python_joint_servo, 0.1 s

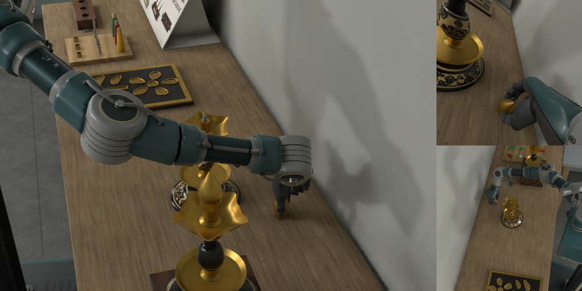R joints 62 41 -74 49 114 -65 -83, 619 -261 31, -1 -1 -100, 25 97 -1, 25, tips 15 25 124, 24 66 125, 6 65 125, -10 40 61, -21 40 55. Torso joints 724. Base. Camera 402 -1246 888, 7 81 -58, 100 -8 0
arm.servo_j([1.082, 0.721, -1.292, 0.847, 1.992, -1.135, -1.448])
arm.gripper.move(0.025)
arm.move_thumb(0.015, 0.025, 0.124)
arm.move_index(0.024, 0.066, 0.125)
arm.move_middle(0.006, 0.065, 0.125)
arm.move_ring(-0.010, 0.040, 0.061)
arm.move_little(-0.021, 0.040, 0.055)
torso.move(0.724)
base.move(0.000, 0.000, 0.000)

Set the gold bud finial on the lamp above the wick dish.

arm.servo_j([1.100, 0.748, -1.289, 0.897, 1.981, -1.146, -1.409])
arm.gripper.move(0.010)
arm.move_thumb(0.016, 0.045, 0.119)
arm.move_index(0.022, 0.055, 0.122)
arm.move_middle(0.006, 0.055, 0.122)
arm.move_ring(-0.010, 0.040, 0.059)
arm.move_little(-0.021, 0.041, 0.054)
